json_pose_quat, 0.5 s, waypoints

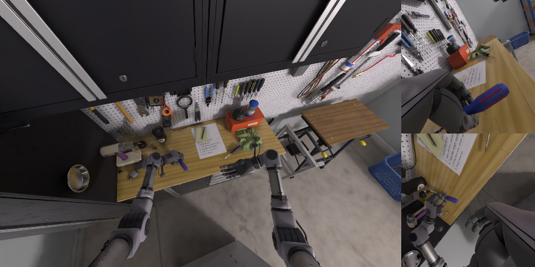R 424 -131 1137, -23 95 23, 3 24 -97, 71, tips 5 4 123, 24 90 125, 5 91 125, -15 91 122, -36 87 110. L 526 145 928, 10 -27 -96, -59 76 -28, 17, tips 16 -30 124, 22 -63 125, 5 -62 125, -11 -55 121, -30 -57 109. Base. Head 0 60. Camera 227 0 1825, 50 0 -87, 0 -100 0
{"right": {"position": [0.424, -0.131, 1.137], "rotation": [0.782, -0.612, -0.100, 0.058], "gripper": 0.071, "thumb": [0.005, 0.004, 0.123], "index": [0.024, 0.090, 0.125], "middle": [0.005, 0.091, 0.125], "ring": [-0.015, 0.091, 0.122], "little": [-0.036, 0.087, 0.110]}, "left": {"position": [0.526, 0.145, 0.928], "rotation": [0.004, -0.316, 0.937, -0.147], "gripper": 0.017, "thumb": [0.016, -0.030, 0.124], "index": [0.022, -0.063, 0.125], "middle": [0.005, -0.062, 0.125], "ring": [-0.011, -0.055, 0.121], "little": [-0.030, -0.057, 0.109]}, "base": [0.000, 0.000, 0.000], "head": [0.001, 1.046]}

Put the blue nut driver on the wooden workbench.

{"right": {"thumb": [0.005, 0.005, 0.123], "ring": [-0.014, 0.090, 0.121], "little": [-0.037, 0.090, 0.109]}, "left": {"position": [0.526, 0.145, 0.911], "rotation": [-0.010, -0.319, 0.938, -0.134], "gripper": 0.003, "thumb": [0.018, -0.049, 0.118], "index": [0.021, -0.051, 0.122], "middle": [0.005, -0.055, 0.123], "ring": [-0.012, -0.054, 0.121], "little": [-0.030, -0.057, 0.110]}, "head": [0.001, 1.045]}
